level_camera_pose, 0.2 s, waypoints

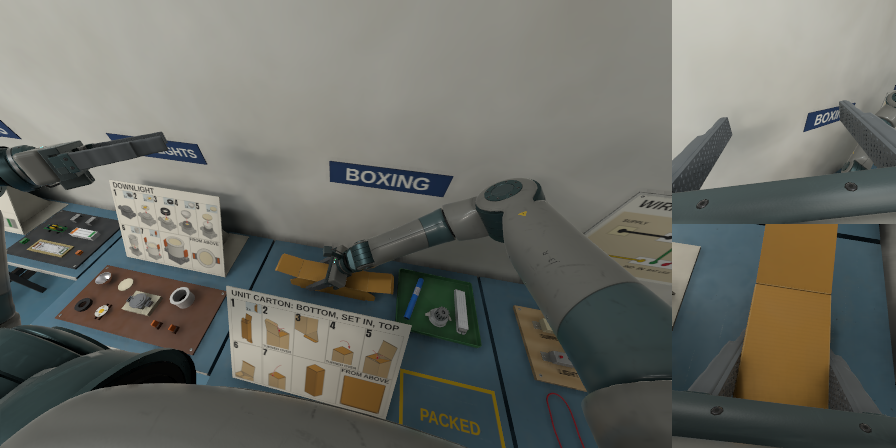R -78 728 375, -62 77 13, 22 0 98, 71. L -348 228 409, 81 7 58, 56 -33 -76, 128. Base. Camera 753, 0 76 65, 100 0 0
R481682344438577513522500598071 L413557352581507558556467424128 B500500500

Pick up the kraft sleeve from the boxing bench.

R480674344438577513521500598062
